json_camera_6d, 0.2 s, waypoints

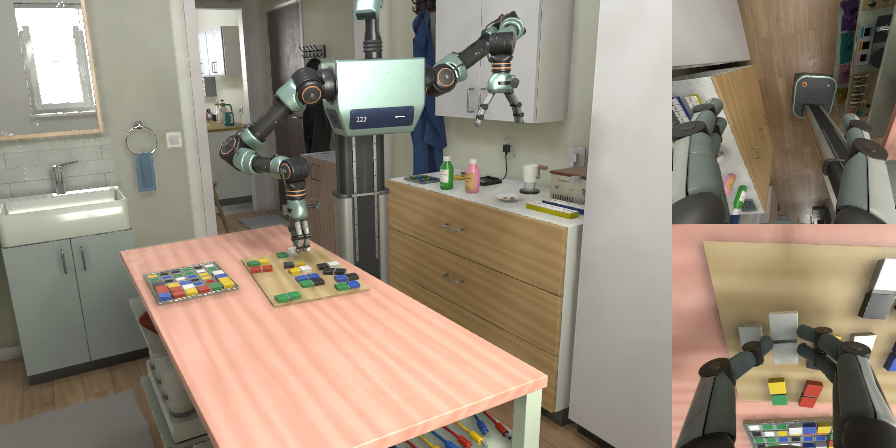R -115 65 1740, 4 96 26, 43 22 -88, 25, tips 0 -20 145, 12 22 147, -12 22 147. L 523 -332 1812, 4 96 26, -95 11 -28, 126, tips 0 75 145, 12 -74 147, -12 -74 147. Base. Camera 564, -4 -96 -26
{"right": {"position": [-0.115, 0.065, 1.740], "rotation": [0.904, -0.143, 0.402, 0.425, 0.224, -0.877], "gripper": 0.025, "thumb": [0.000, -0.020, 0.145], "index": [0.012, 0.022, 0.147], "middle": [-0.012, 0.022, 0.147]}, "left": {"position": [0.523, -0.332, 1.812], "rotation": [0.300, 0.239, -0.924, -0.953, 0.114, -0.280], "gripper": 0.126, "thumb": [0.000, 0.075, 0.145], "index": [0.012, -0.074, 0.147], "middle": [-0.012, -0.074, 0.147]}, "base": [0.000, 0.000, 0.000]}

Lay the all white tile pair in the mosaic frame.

{"right": {"position": [-0.163, 0.077, 1.697], "rotation": [0.906, -0.145, 0.398, 0.422, 0.224, -0.878], "gripper": 0.011, "thumb": [0.000, -0.012, 0.143], "index": [0.012, 0.015, 0.145], "middle": [-0.012, 0.015, 0.145]}, "left": {"position": [0.522, -0.332, 1.812], "rotation": [0.300, 0.239, -0.924, -0.953, 0.115, -0.280], "gripper": 0.126, "thumb": [0.000, 0.075, 0.145], "index": [0.012, -0.074, 0.147], "middle": [-0.012, -0.074, 0.147]}, "base": [0.000, 0.000, 0.000]}
